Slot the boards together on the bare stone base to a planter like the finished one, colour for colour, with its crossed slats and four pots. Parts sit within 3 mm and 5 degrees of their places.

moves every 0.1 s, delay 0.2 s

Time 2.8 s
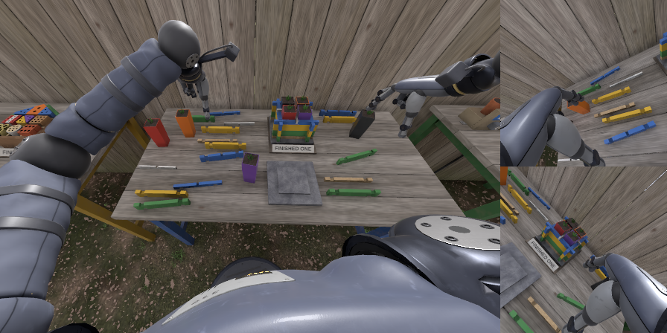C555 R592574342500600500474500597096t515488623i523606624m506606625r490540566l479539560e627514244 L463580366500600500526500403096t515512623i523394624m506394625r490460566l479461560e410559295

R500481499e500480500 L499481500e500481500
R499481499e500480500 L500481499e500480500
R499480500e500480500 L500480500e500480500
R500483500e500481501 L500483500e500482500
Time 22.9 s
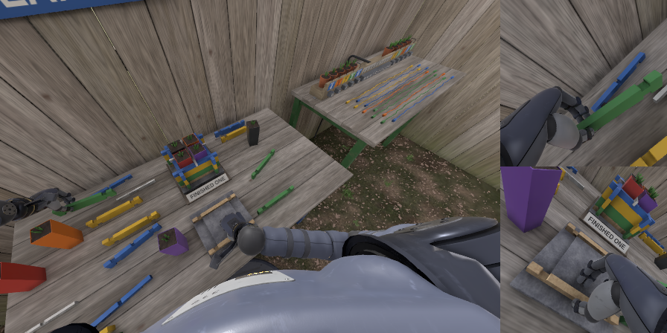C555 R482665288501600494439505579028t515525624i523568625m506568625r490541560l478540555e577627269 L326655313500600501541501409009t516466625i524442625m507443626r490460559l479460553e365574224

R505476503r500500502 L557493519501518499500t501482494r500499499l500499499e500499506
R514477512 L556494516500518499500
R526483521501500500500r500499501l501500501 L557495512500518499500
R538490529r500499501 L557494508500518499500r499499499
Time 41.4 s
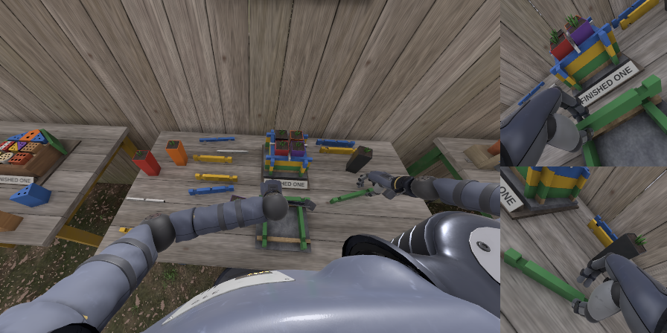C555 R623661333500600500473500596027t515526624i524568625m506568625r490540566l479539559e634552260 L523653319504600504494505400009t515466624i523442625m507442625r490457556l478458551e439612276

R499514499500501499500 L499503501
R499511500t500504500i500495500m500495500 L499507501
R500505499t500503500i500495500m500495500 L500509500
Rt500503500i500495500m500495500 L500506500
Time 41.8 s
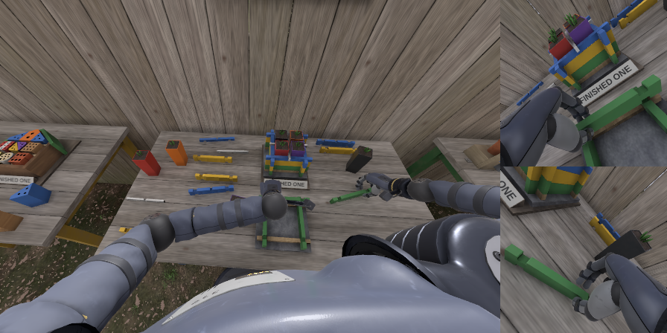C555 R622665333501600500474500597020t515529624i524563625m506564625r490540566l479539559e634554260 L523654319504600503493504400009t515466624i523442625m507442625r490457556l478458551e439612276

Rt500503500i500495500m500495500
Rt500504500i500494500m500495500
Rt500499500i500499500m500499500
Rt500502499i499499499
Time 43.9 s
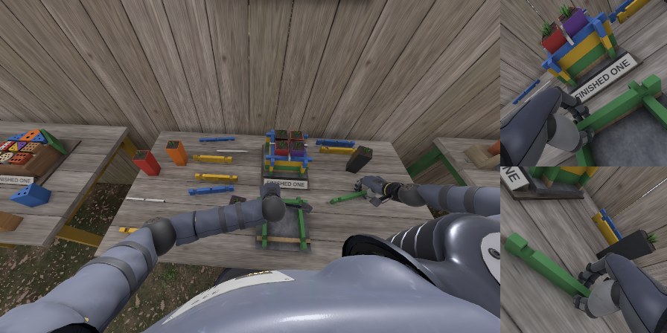C555 R622668332512599503474500597013t515532625i524560626m506560626r490540566l479539559e633554264 L522660319503600504493504400012t515468624i524441625m506441625r490457556l478458551e439613274

Rt500510497i499497499m499497498r500500499l500500499 L483475508t500506500i500492500m500492500r500500503l501502504e484491509
Rt501516494i498494497m499495496r500500497l500500497 L469481515499500500500t500504500r500501504l500501503e472489509
Rt502518494i498491497m499492496l501500497 L456490521i500495500r500502507l501502506e463489504
R499499500m500491496r500500497 L448496525499500501500m500498500r500501503l500501503
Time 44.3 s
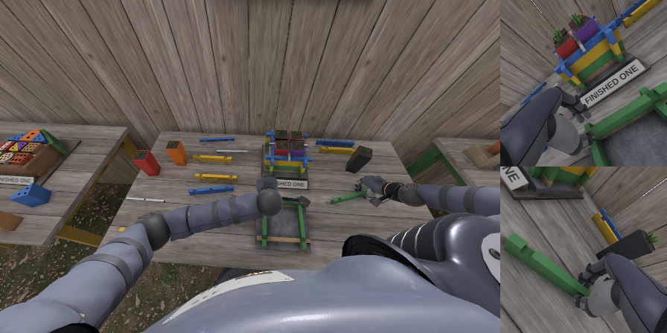C555 R622668332512599503474500597010t515533624i524559626m506559625r490540565l479539559e633554264 L517651322503600504493504400024t515474624i523435625m506435625r490458557l478459553e436611276

Rr500500497l501501497 L445499526r500500502l500500503
R500498499 L447501524499500501500r500500502l500500502
R499491499r500500497l500500498 L453502522
R499484499500499500500r500501497l500500498 L460502519r500500502e473488496
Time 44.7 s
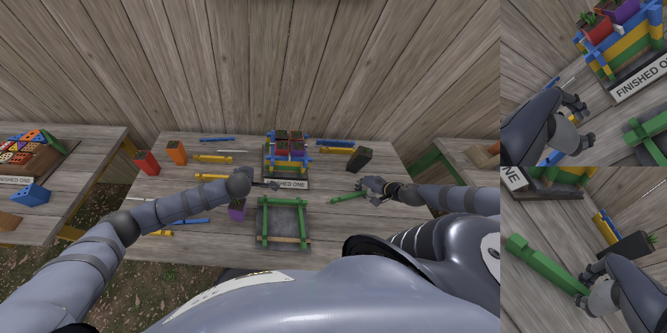C555 R622668332512599503474500597009t515534624i523558625m507558625r490540561l479540555e634554264 L495649333502600502493502400028t515475624i523432625m506432625r490459562l478460557e419606276

R497480498500497500500 L462501517500500501500r500500502l501500501
R488480494501490500500 L456501520l501500501
R477482489500482501500m499492497r499501498l500501499 L449502524499499501500
R468485485500476501500 L446502525r500501501
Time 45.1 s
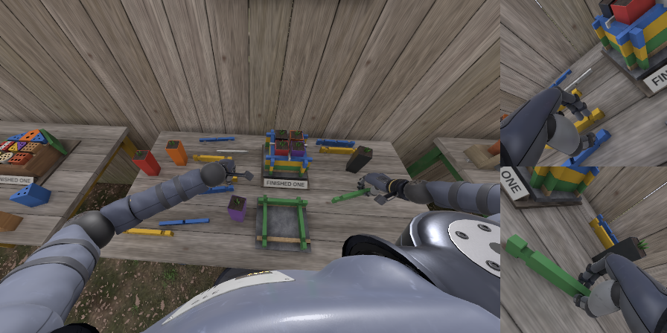C555 R621661331512599504470500595009t515534624i523558625m507558625r491541558l479540553e634549262 L476650341501600501493502400028t515475624i523432625m506432625r490459565l478461559e406601274

R463488482500471500500e501499484 L449504524499500501500e479485495
R460490482500469500500t501517494r500501499l500501499 L461511518e487490496
R461491481499468501500 L474518512e495498496
R461491481499468501500 L486523506
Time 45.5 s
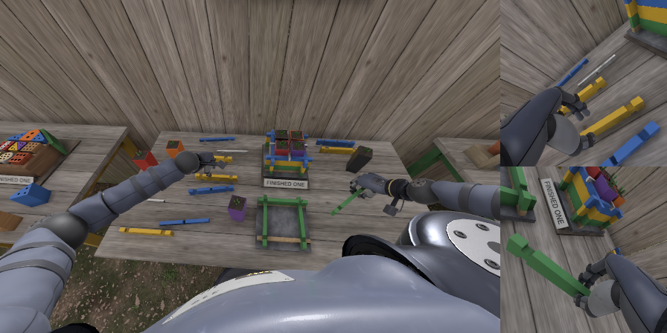C555 R607655325510599508436500577009t515534624i523558625m506558625r490541557l478541552e635546255 L454651352500600500493500400028t515475624i523432625m506432625r490460566l479461559e396595271

R461491481499468501500 L495523502
R460491481499468501500 L500515500
R460490482499469500500
R461490482499469500500 L500500499
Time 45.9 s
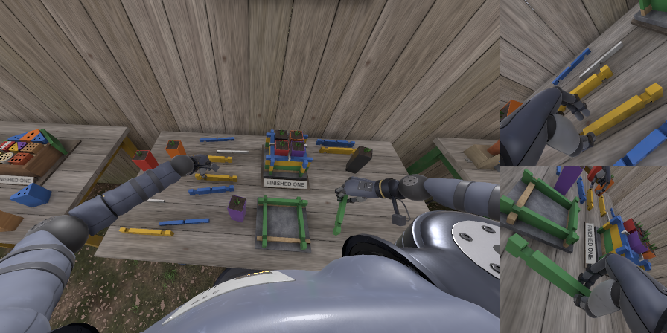C555 R587650315504599511405500532009t515534624i523558625m506558625r490542556l478542551e635547255 L449661354500600500493500400028t515475624i523432625m506432625r490460566l479461559e395597269

R461491481499469500500
R461491481499469500500
R460491481499468500500
R460492482499468500500
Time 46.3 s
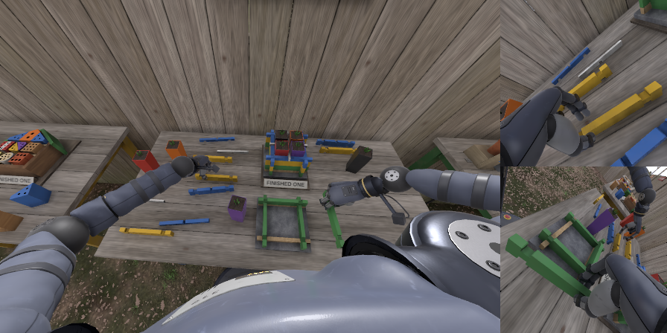C555 R572647308500599511400501491009t515534624i523558625m506558625r490542556l478542551e634548260 L449661354500600500493500400028t515475624i523432625m506432625r490460566l479461559e395597269

R461492482499469500500
R460492482499469500500
R460493482499469500500
R460494482499469500500
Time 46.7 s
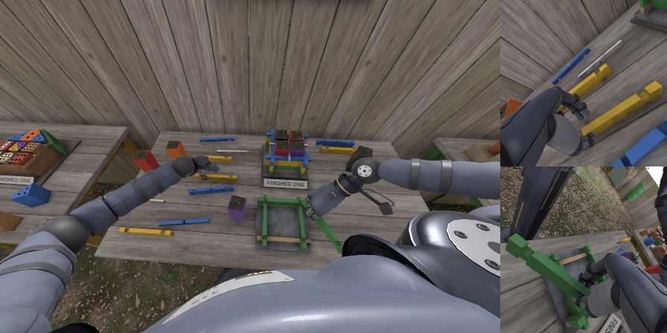C555 R554643300495600509416501445009t515534624i523558625m506558625r490542556l478542551e631553273 L449661354500600500493500400028t515475624i523432625m506432625r490460566l479461559e395597269

R460494481499468500500
R460493482499468500500e461516555
R461493482499469499500
R465496484500472499500
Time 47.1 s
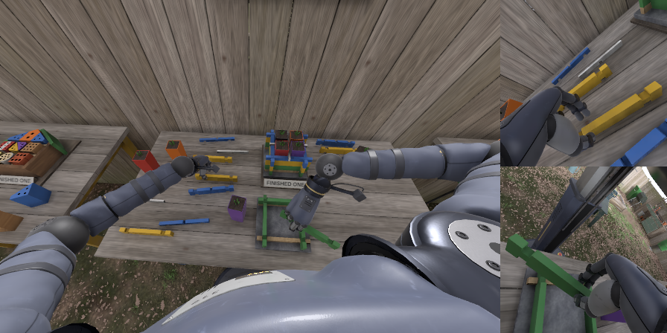C555 R536641291492600505452500412009t515534624i523558625m506558625r490542556l478542551e621561294 L449661354500600500493500400028t515475624i523432625m506432625r490460566l479461559e395597269

R470501486500477500500
R480516491499485500500
R491530495499493500500
R498532497500497501500
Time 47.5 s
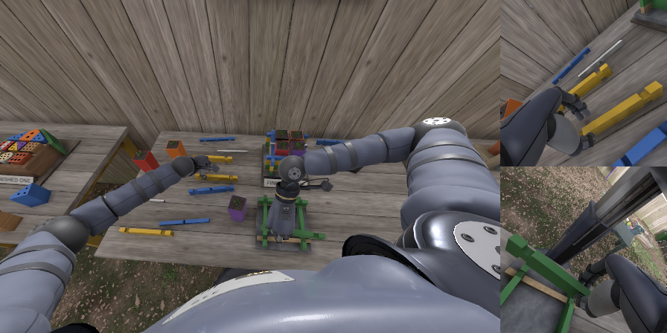C555 R521642284492600501491500400009t515534624i523558625m506558625r490542556l478542551e598569317 L449661354500600500493500400028t515475624i523432625m506432625r490460566l479461559e396597269

R500526499e493511500
R500515499
hold
hold
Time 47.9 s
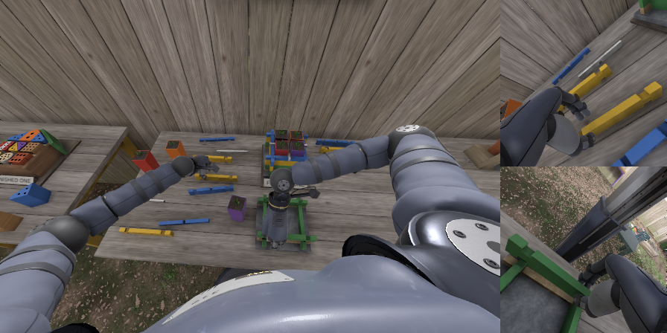C555 R520653284492600500494500400009t515534624i523558625m506558625r490542556l478542551e594574317 L448661354500600500493500400028t515475624i523432625m506432625r490460566l479461559e395597269

hold
R500501501499499500500 L501507500t500497500i500504500m500504500
R500503501498498500500 L501515500t500496500i500505500
R499507500 L500516500i500505500m500504500
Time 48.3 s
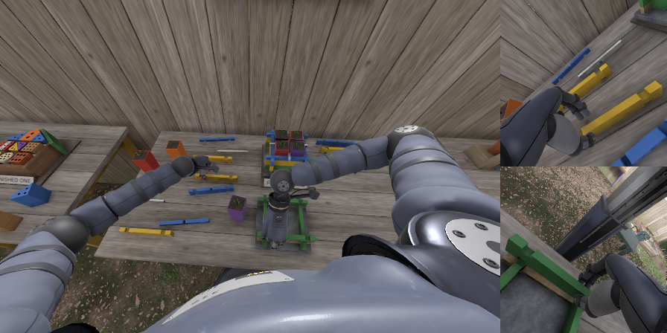C555 R520654284491600500495500400009t515534624i523558625m506558625r490542556l478542551e593575317 L449662354500600500493500400027t515474624i523432625m506433625r490460566l479461559e396597269

R499510500 L500512500t500497500i500505500m500504500
R500511499t501516495r500501500 L500506500t500497500i500505500m500504500
R501510500 Lt500497500i500505500m500505500
R501510500 Lt500497500i500506500m500505500
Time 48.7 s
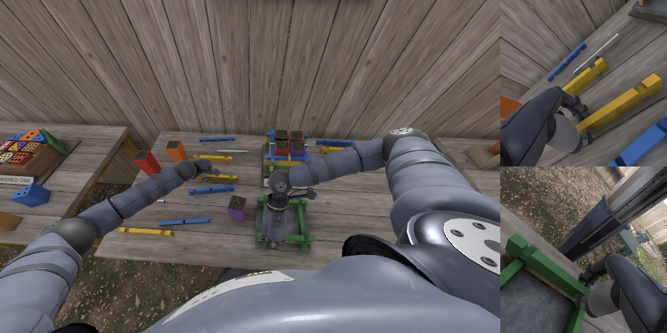C555 R520657284491600499496498400009t515534624i523558625m506558625r490542556l478542551e592576317 L449668354500600500493500400017t515470624i523438626m506438625r490460566l479461559e398599268

R500510500 Lt500497500i500506499m500505500
R500507500 Lt500501500i500501499m500505500
Lt500496499i500503499m500501499
Lt501489497i499505499m500503498r500499498l500500499
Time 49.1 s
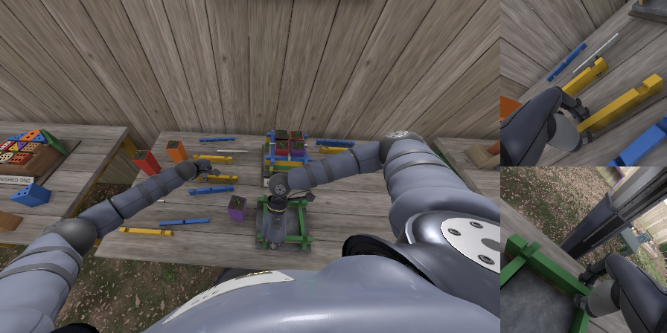C555 R520660284491600499496498400009t515534624i523558625m506558625r490543556l478542551e592579317 L449668354500600500493500400011t515469625i524443626m506443626r490460566l479461559e398600269

Lt502482495i499508498m499505497r500500497l500500497
Lt502482495i498509497m499507497r500500497l501500497
Lt502482494i498510496m499508496r500500497
Lr500500497l501499498
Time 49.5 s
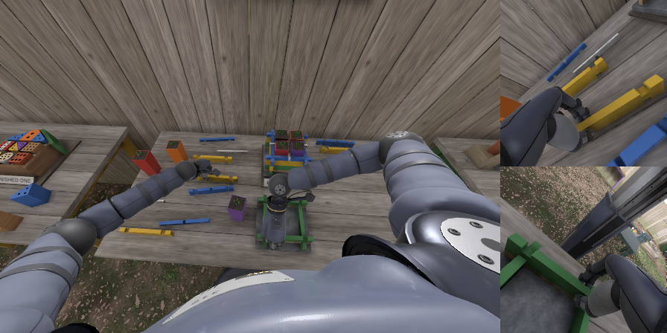C555 R520661284491600499496498400009t515534624i523558625m506558625r490543556l478542551e592579317 L449668354500600500493500400009t515468624i524444626m506443625r490460564l478461557e398600269

L500501501r500500497l500500498
Lr500500497l500500498
Lr500499497l500500498
hold
Lr500499498l500499498
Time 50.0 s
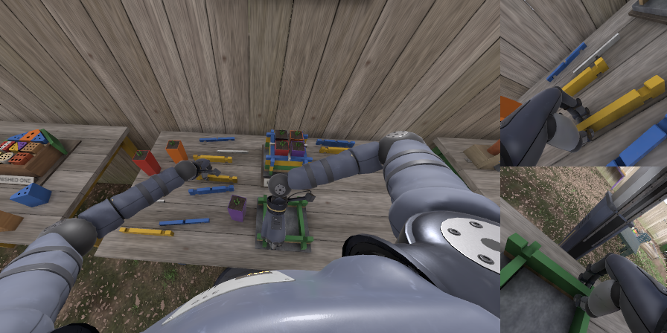C555 R520661284491600499496498400009t515534624i523558625m506558625r490543556l478542551e592579317 L449668354500600500493500400009t515467624i524444626m506443625r490460559l479460554e398600269

R500502500t501508498i500496499m500496499 L500500500
R500500500t500501500i500499500m500499500 L500499500
Rt500499500i500502500m500501500 L501491499r500499499l500499499
R500500500t500498500i499503500m500503500 L502477498500501500500
R500492501t500497500i500504500m500504500 L504463491500505500500e483483500
R500479502500501500500t500492500i500508500m500509500r500499502l500499501 L510452480500511499500r499499499e477477497
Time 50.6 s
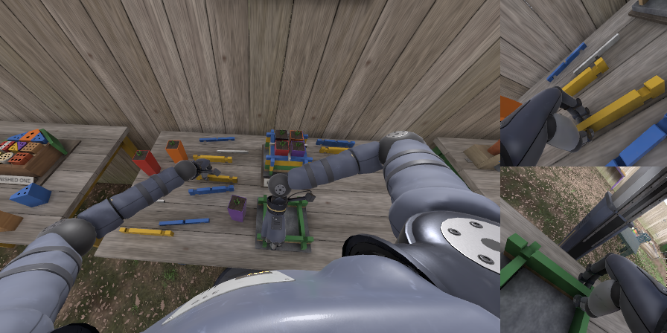C555 R520660284491600499496498400012t515532625i523559626m506559626r490543556l478542551e592579317 L449666354500600500493500400009t515467624i524444626m506443625r490459557l478459552e397599268

R499473510500507500500t500494500r500498504l501497503 L515447473500516499500e476475495
R497475523500515499500r500499503l501498505 L517446471500518499500e479475496
R496480535500523499500r500499506 L519447471499518500500e483475499
R495485544500528499500l500500502 L520447473499518500500e487475502
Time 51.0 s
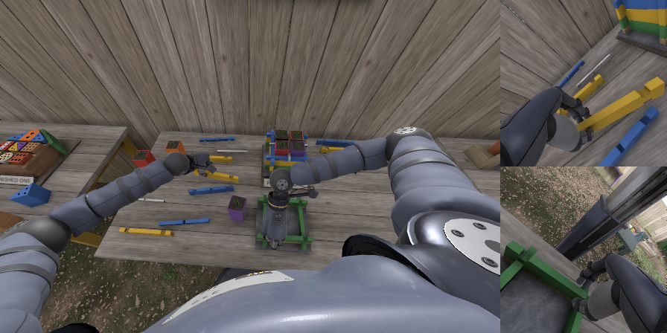C555 R520653286491600499491498400026t514526625i523566626m506567626r490542558l478540552e595575317 L453647347500600501479501402009t515467624i524444626m506443625r490458556l478458551e389591267

R494489548500531500500r500499505l500500502 L523453473499520499500e490477504
R494490549500532500500r500500502 L525463473499521499500
R494489549500532499500r500500502l500500502e509490496 L531477471499524499500
R494489549500532499500e506490498 L540491469499529499500
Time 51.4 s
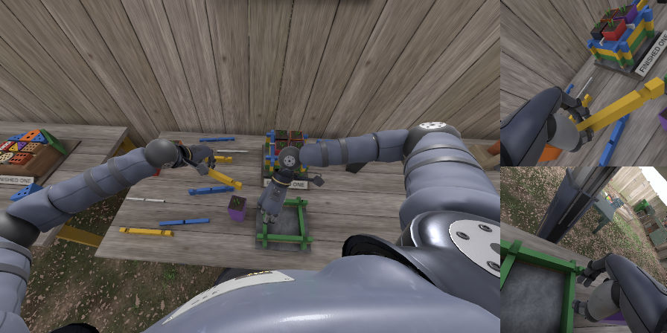C555 R518646304493600502453498412028t514525625i523568626m506569626r490540564l479539556e601569314 L462625334501600500452501412009t515467624i524444626m506443625r490458556l478458551e382580268

R494489549500532500500l500500502e504491499 L546501470499532499500
R495489549500532500500e502493500 L550504474499533498500
R495489549500532499500 L552509479499532499500
R494489549500532499500 L553516484499531499500
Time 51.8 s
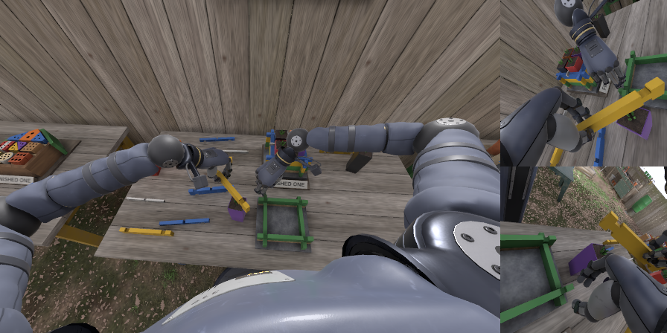C555 R515641326496600504417499445028t514525625i523568626m506569626r490540566l478539559e604565313 L478619321501600499421501439009t515467624i524444626m506443625r490458556l478458551e386578273

R494489549500532500500 L553523489499529499500
R494489549500532500500 L552528493499528499500
R493490549500532500500e489489510 L542534496500522499500
R493493549500532500500e484488513 L525541498500513499500
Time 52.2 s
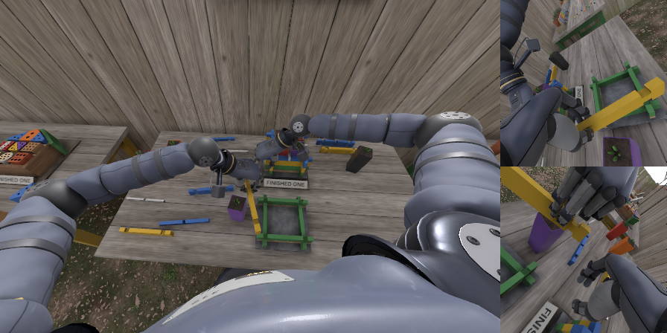C555 R513636348499600504400499491028t514525625i523568626m506569626r490540566l478539559e603563314 L501626314502600497402501482009t515467624i524444626m506443625r490458556l478458551e403582285

R493495548500532500500 L511541499500506499500
R493497547500531499500 L502534500
R494498540501527499500 L499523500
R496499530501520500500
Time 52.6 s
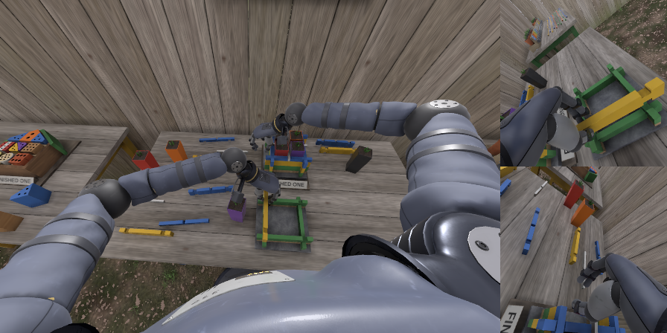C555 R510633369501600503408499539028t514525625i523568626m506569626r490540566l478539560e596559319 L514643312501600495400502506009t515467624i524444626m506443625r490458556l478458551e417590288

R498500518500512500500 L501501500
R500501507500505500500
hold
hold
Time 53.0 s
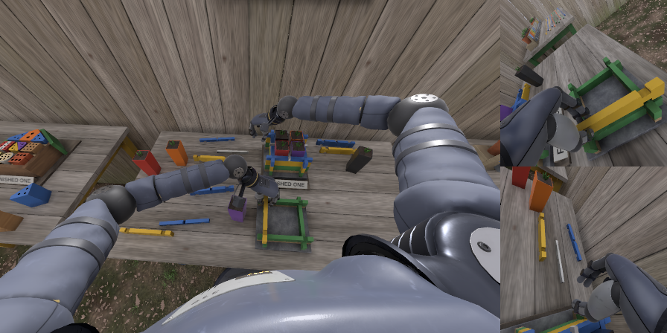C555 R509632383502600503424500565028t514525625i523568626m506569626r490540566l478539560e589559323 L515649313502600496400502506009t515467624i524444626m506443625r490458556l478458551e418593286

hold
hold
L500501499500499499500
L500504499500498498500
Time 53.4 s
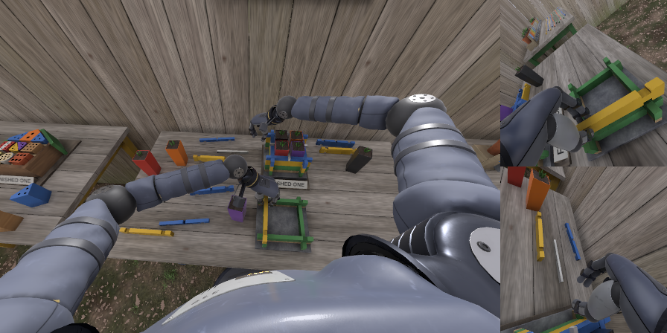C555 R508632384502600503425499566028t514525625i523568626m506569626r490540566l478539560e589559324 L515649313502600496400502506009t515467624i524444626m506443625r490458556l478458551e418593287

L500507499
L500509499
L501509500
L500509500
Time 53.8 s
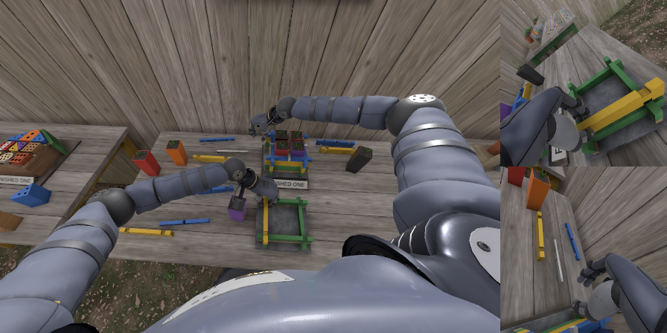C555 R508632384502600503425499566028t514525625i523568626m506569626r490540566l478539560e589559324 L515651312504600496400504504009t515467624i524444626m506443625r490458556l478458551e418594285

L500511499
L500512499
L500508500
L499505500i498510497m500506498r500499500
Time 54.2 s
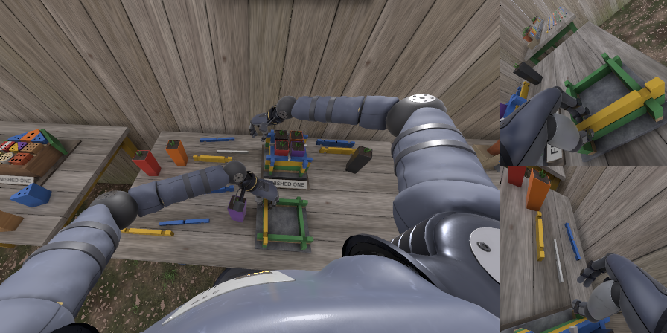C555 R508632384502600503425499566028t514525625i523568626m506569626r490540566l478539560e589559324 L515655312504600496400504504009t515468624i524444626m506443625r490458556l478458551e418596285

hold
hold
R488505500500507500500 L499502500t502486496i498508497m500505498
R475511499500514500500 L499500500t501495499i499502499m500502499
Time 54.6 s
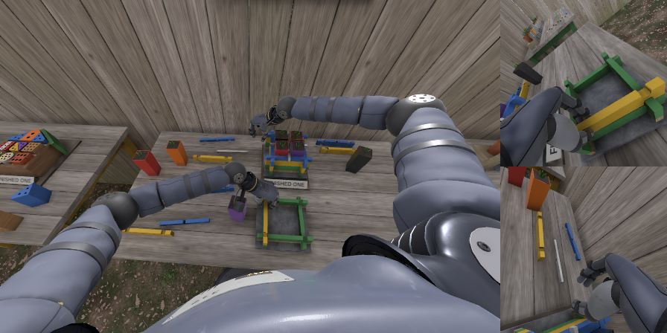C555 R508632384502600503425499566028t514525625i523568626m506569626r490540566l478539560e589559324 L515655313504600496400504504009t515468624i524445626m506444625r490457556l478458551e419597284

R461516499499521500500 L499500500t500501500i500499500m500499500
R451519499499527500500e450518514 L499497500t500502500i500498500m500498500
R446521498500529501500e442521511 L497486499t500503500i500497500m500497500e495491505
R446522498501529501500e436524506 L494472497500498500500t500504500i500496500m500496500
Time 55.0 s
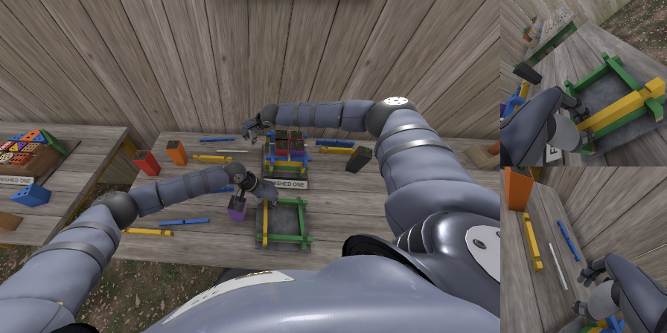C555 R496638383502600501443500582028t514525625i523568626m506569626r490540566l478539560e580563327 L515655312504600496400504504012t515469624i524443626m506442625r490457556l478458551e418597284

R447522497500530501500e430524500 L484460490500494500500t500506500i500489499m500492500r500502503l501502502
R448522497500529501500e426523492 L472453484500490500500t500503500m500492500r500501503l501503503
R456525497501524500500e431520486 L464453482500487500500i500494500r500502506l500501504
R468528497501517500500e444520482 L461460480500486501500r500501504l500501503
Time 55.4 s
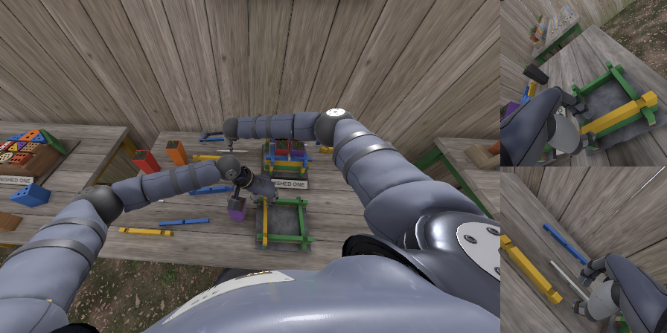C555 R473647382501600500485500599028t514525625i523568626m506569626r490540566l478539560e552572329 L510641309504600496400504498024t515475624i524435625m507436625r490458558l478460552e412591285

R483528498501510500500e464518483 L456476478500483501500
R495525499 L450493478500481501500r500500502l501500502
R500515500 L446505479500480501500r500500502l501500502
R500504500500500500500 L444511480500480501500r500500502
